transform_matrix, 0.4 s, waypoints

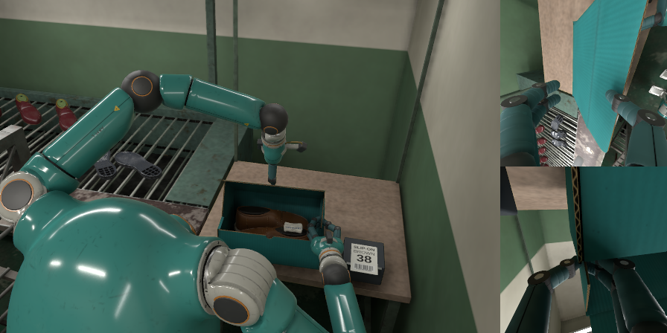R 555 -272 903, 92 39 -7, -40 92 0, 0, tips 0 -9 144, 12 6 146, -12 5 146. L 511 -132 1091, 46 10 -88, -86 -20 -47, 67, tips 0 42 145, 12 -43 147, -12 -43 146. Base. Camera -460 -444 1756, 78 31 -55, 38 -93 1
right matrix: -0.065 -0.395 0.916 0.555 -0.028 0.919 0.394 -0.272 -0.998 0.000 -0.070 0.903; gripper: 0.000; thumb: 0.000 -0.009 0.144; index: 0.012 0.006 0.146; middle: -0.012 0.005 0.146
left matrix: 0.224 -0.858 0.462 0.511 -0.975 -0.200 0.100 -0.132 0.007 -0.473 -0.881 1.091; gripper: 0.067; thumb: 0.000 0.042 0.145; index: 0.012 -0.043 0.147; middle: -0.012 -0.043 0.146
base: 0.000 0.000 0.000

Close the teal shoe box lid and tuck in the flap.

right matrix: -0.061 -0.396 0.916 0.555 -0.027 0.918 0.395 -0.272 -0.998 -0.001 -0.066 0.905; thumb: 0.000 0.008 0.135; index: 0.012 -0.008 0.139; middle: -0.012 -0.008 0.139
left matrix: 0.224 -0.859 0.461 0.500 -0.975 -0.200 0.101 -0.134 0.006 -0.472 -0.882 1.058; gripper: 0.071; thumb: 0.000 0.046 0.146
